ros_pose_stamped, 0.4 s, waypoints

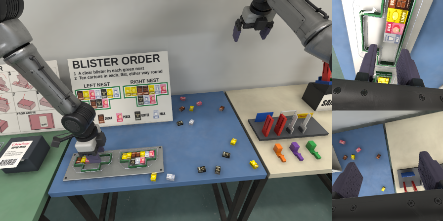R 269 -135 323, 37 0 -93, 0 -100 0, 94. L -16 461 47, 0 -1 -100, 100 -4 0, 35. Base. Camera -456 207 576, 78 0 -63, -6 -100 -6
right_pose: {position: {x: 0.2691, y: -0.1346, z: 0.3235}, orientation: {x: 0.982, y: 0.001, z: 0.191, w: 0.001}}
right_gripper: {position: 0.0940}
left_pose: {position: {x: -0.0164, y: 0.4608, z: 0.0469}, orientation: {x: 0.721, y: 0.693, z: -0.001, w: 0.003}}
left_gripper: {position: 0.0347}
base: {forward: 0.0000, left: 0.0000, turn_left: 0.000}

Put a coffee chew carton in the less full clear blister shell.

right_pose: {position: {x: 0.2690, y: -0.1350, z: 0.3235}, orientation: {x: 0.982, y: 0.001, z: 0.190, w: 0.001}}
left_pose: {position: {x: -0.0461, y: 0.3040, z: 0.0497}, orientation: {x: 0.762, y: 0.648, z: 0.000, w: 0.002}}
base: {forward: 0.0000, left: -0.0001, turn_left: 0.000}
